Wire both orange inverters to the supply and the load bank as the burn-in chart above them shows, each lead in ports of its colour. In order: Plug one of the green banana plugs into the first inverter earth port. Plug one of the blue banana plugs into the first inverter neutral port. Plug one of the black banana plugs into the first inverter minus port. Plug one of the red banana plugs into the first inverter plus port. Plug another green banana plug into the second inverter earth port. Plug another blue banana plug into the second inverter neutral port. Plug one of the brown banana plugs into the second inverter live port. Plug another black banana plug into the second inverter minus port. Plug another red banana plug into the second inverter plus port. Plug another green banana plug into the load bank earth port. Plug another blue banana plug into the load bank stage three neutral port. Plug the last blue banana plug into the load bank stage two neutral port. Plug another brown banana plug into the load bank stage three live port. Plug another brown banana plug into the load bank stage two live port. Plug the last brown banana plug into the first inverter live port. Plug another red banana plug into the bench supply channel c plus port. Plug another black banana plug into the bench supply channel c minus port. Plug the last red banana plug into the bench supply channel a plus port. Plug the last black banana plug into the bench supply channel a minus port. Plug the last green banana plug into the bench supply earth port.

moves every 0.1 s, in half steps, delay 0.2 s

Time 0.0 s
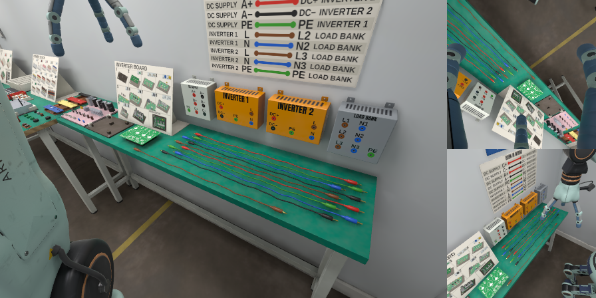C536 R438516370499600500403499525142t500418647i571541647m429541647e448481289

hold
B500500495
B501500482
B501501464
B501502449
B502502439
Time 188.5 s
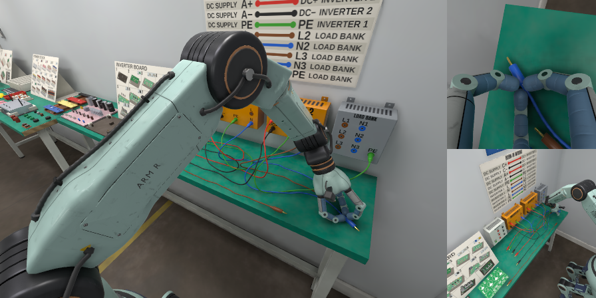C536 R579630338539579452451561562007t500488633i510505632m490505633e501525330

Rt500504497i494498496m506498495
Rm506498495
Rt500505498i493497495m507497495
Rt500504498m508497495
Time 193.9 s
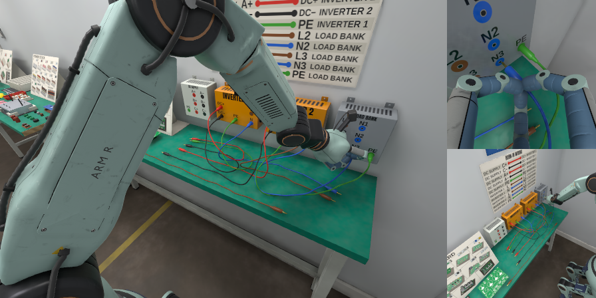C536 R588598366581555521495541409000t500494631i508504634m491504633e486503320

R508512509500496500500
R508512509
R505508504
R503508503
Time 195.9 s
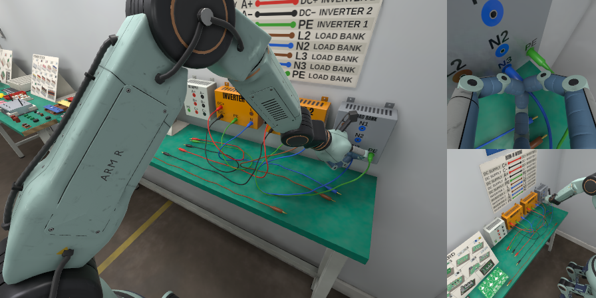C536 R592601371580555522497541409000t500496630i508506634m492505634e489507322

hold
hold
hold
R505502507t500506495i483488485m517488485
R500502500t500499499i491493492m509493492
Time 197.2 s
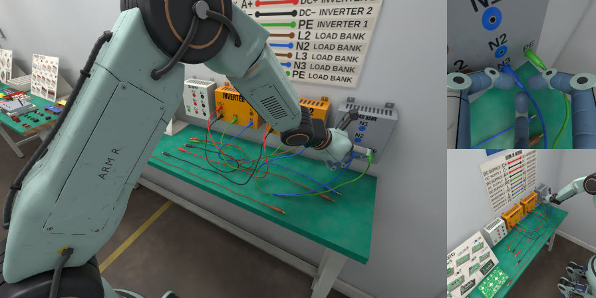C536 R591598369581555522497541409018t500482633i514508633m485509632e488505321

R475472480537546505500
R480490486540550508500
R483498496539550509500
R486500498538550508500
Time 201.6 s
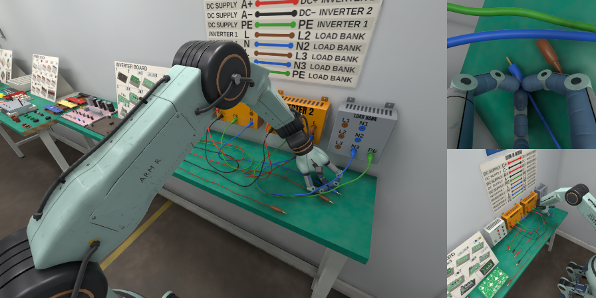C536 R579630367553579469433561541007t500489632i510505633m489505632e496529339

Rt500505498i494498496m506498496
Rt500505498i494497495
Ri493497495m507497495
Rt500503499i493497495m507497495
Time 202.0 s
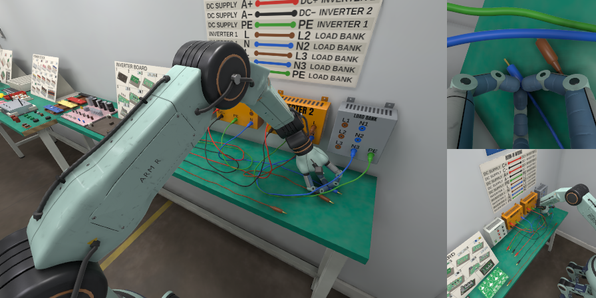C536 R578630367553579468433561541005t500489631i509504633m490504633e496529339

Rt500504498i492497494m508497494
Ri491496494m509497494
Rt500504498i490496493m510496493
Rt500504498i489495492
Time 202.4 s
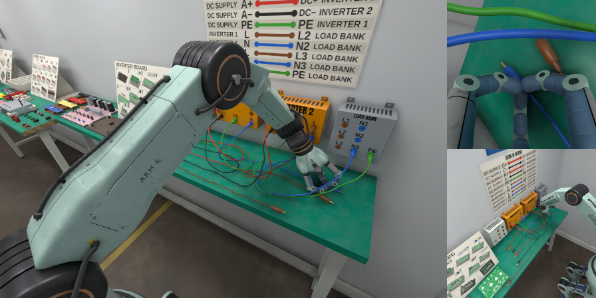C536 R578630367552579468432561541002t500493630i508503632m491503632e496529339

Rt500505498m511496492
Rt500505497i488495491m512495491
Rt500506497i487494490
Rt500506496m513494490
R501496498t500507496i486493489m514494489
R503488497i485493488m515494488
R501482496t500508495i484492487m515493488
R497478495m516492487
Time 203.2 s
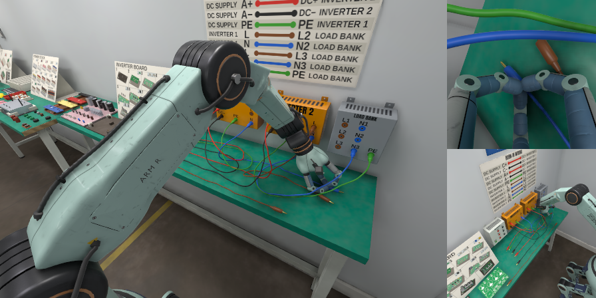C536 R578630367552579468432561541001t500493630i508503633m491503632e496529339

R494474492t500509494i483491485m517492486
R492472491
R495482493t500510493i481491484m518491484
hold
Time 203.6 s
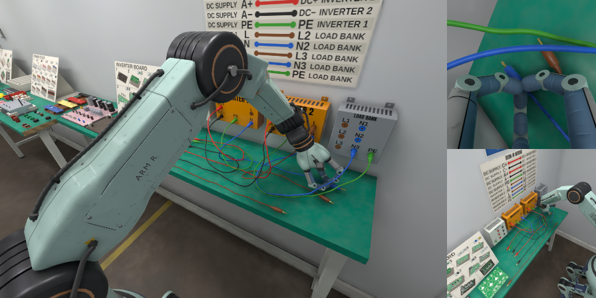C536 R578624365553579468433562541001t500494630i508504633m491503633e494525337

hold
hold
hold
hold
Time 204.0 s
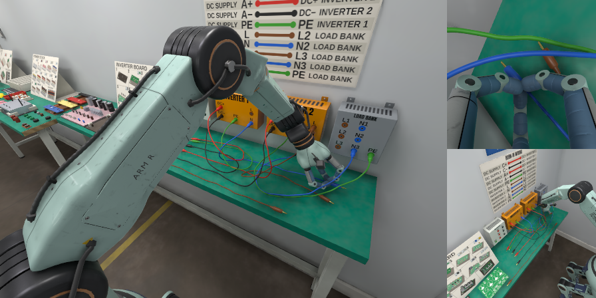C536 R577623365553579468433562541000t500494630i508504633m491503633e494523336

hold
hold
hold
hold
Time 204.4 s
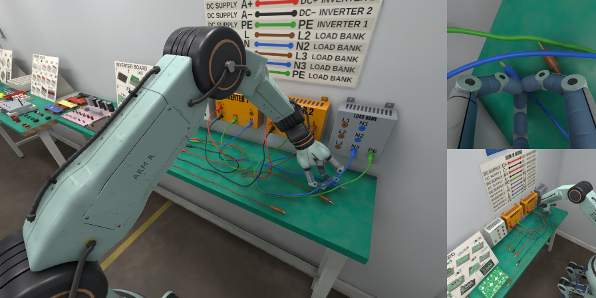C536 R577623365553579468433562541000t500494630i508503633m491503633e494523336

hold
hold
hold
Rt500511492
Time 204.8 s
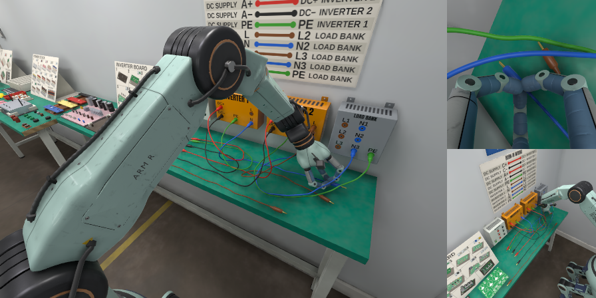C536 R577623365552579468433562541000t500494631i508503633m491503633e494523336

hold
Rm519492484
Ri481490483
hold
hold
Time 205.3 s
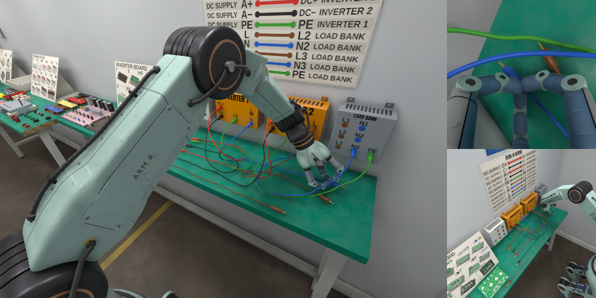C536 R577623365552579468433562541000t500494631i508503633m491503633e494523336

hold
hold
hold
hold
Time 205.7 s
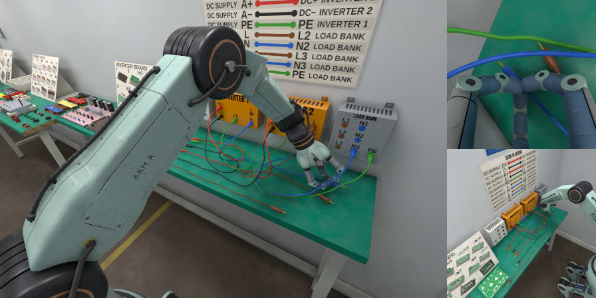C536 R577623365552579468433562541000t500494631i508503633m491503633e494523336

hold
R502486501500492500500
R502470504500480500500
R500456503500468500500
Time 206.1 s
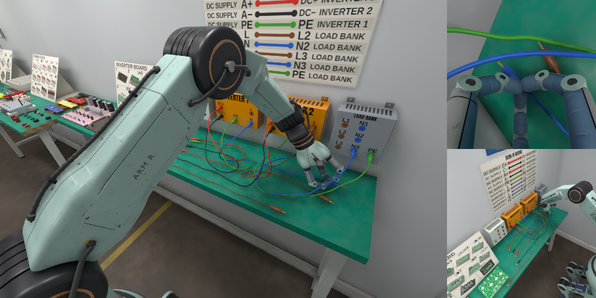C536 R577623365552579468433562541000t500494631i508503633m491503633e494523336

R499448502500458500500
R496440499502448501500
R491440498502444501500
R490444499500444500500
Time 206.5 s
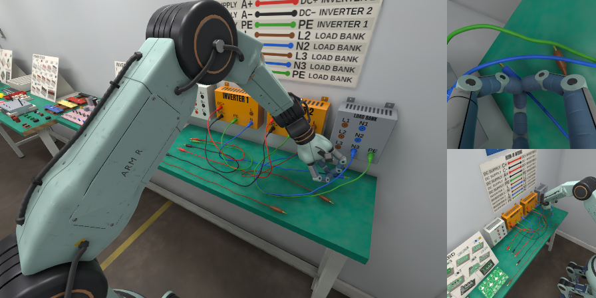C536 R578614366559579480425562524000t500494631i508503633m491503633e490514331

R490446499500446500500
R493444496502452501500
R496444492502462501500
R496458492503484500500
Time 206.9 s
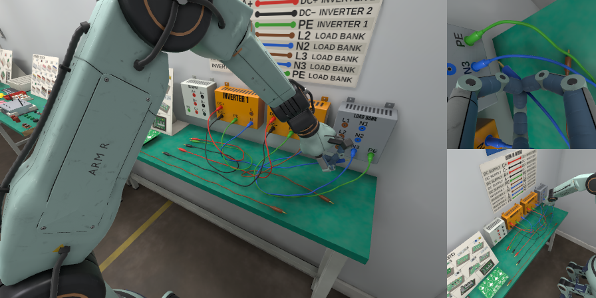C536 R576601367561579506422562491000t500494631i508503633m491503633e482501320

R498476493506508499500
R500488497515530507500
R501492498523544514500
R501494498526548516500
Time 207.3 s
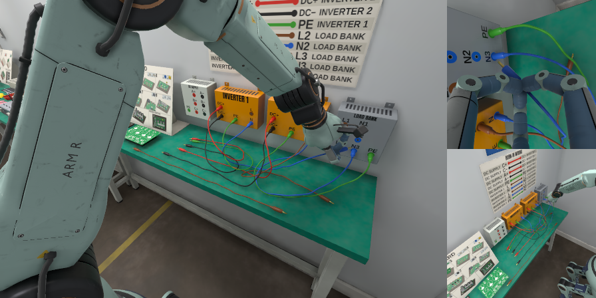C536 R575592365560578516424562483000t500494631i508503633m491503633e478496314

R503494497526546516500
R504494498525544513500m519491484
R504496498525544513500
R504496498524546515500
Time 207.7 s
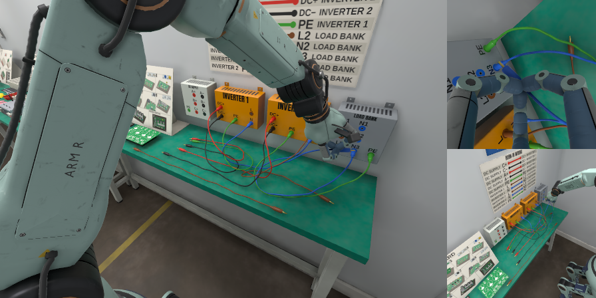C536 R575591364556582512418553522000t500494631i508503633m491503633e478496314

R504496498524544515500
R504496498524544512500
R505496497524546512500
R505498497524546515500
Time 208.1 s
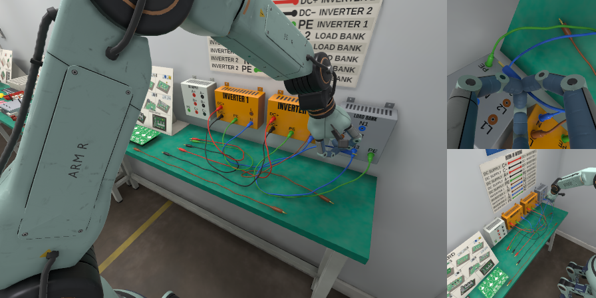C536 R575590364551586510427537558000t500494631i508503633m492503633e480497315

R505496497523546514500
R504496498524546512500
R506496499524546512500
R507498498523546514500
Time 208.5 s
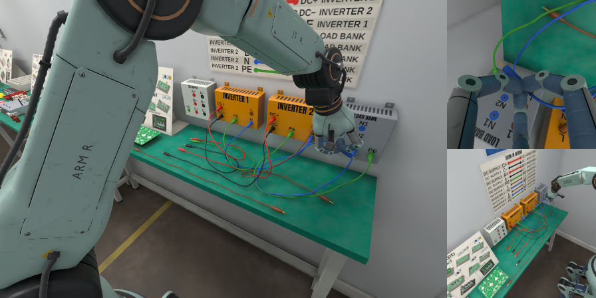C536 R576589363545589508450517585000t500494631i508503633m492503633e482498315

R507498498523546514500
R504498498523546514500
R504498498523546514500
R507498498524548512500
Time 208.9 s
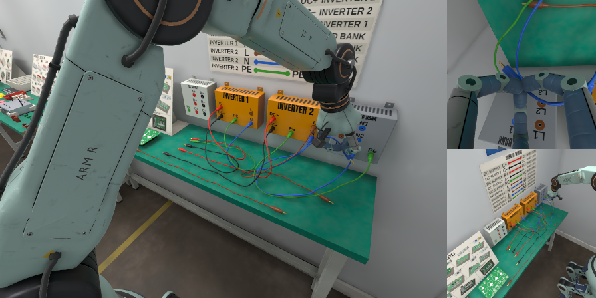C536 R577589363540591510482497598000t500494631i508503633m492503633e484500315

R507498498521548512500
R505498497521546512500
R507498498523546514500
R507498498521546515500
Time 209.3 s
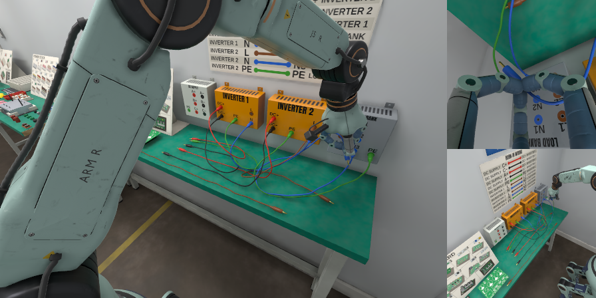C536 R578588363535593512519481596000t500494631i508503633m492503633e486501315

R507498498520548514500
R506498499520548514500
R506500499520548514500
R507498498520548514500
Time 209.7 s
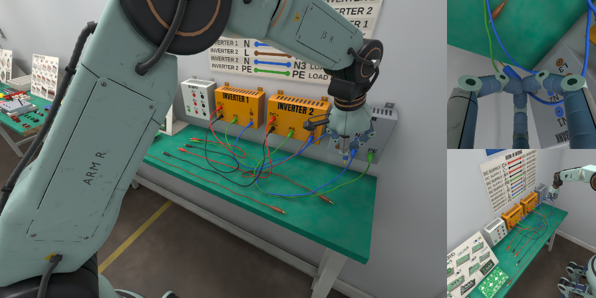C536 R580588363530594516554470579000t500494631i508503633m492503633e489502314

R507498498520548514500
R505498497520546514500
R507498498520546514500
R506500499520546514500
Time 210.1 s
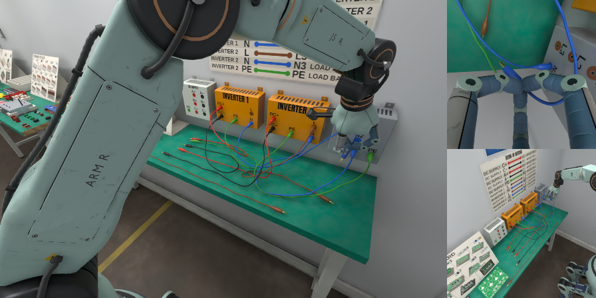C536 R581587363527594519578467553000t500494631i508504633m492503633e491503313

R506500499520548517500
R507500498520548517500
R507500498518546515500
R507500498518548515500
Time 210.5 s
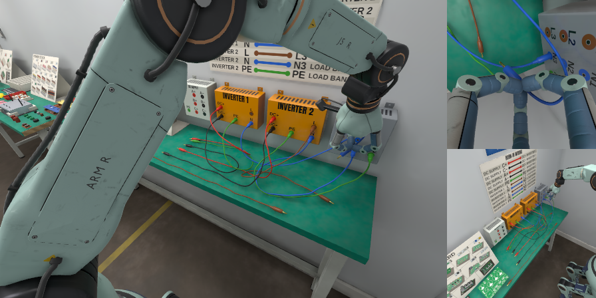C536 R582587362524594524594472517000t500494631i508504633m492503633e492504312

R506498499518548515500
R506498499518546515500
R506500499519546518500
R506500499519546518500
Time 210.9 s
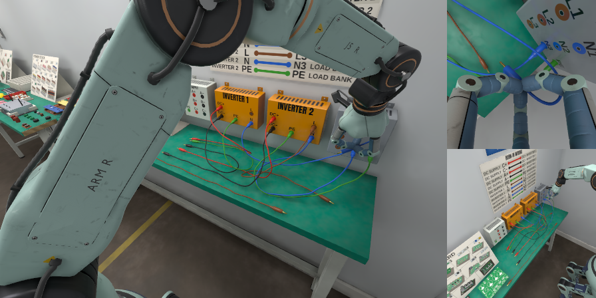C536 R583587362522593530595486473000t500494631i508504633m492503633e493504311

R506500499519546518500
R506500499519548518500
R506500499519546518500
R506500499519546518500
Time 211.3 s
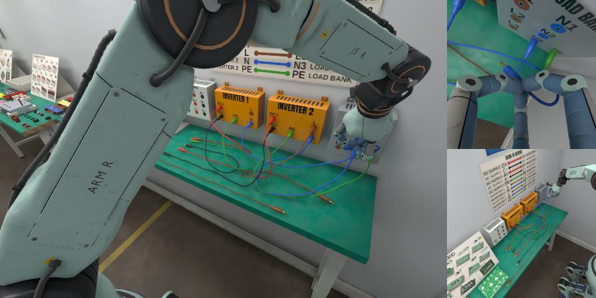C536 R585587362521591535583502444000t500494631i508504634m492503633e494505310

R506500499519546518500
R506500499519546518500
R506502499519546518500
R506502499519546518500
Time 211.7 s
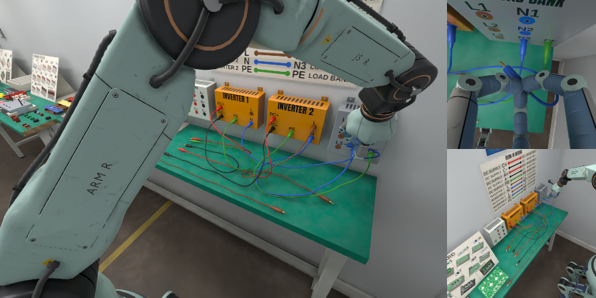C536 R586587363522588541553525419000t500494631i508504634m492503634e495504309

R506502502520546519500
R505502504520544519500
R506502502520546519500
R506502502520546519500
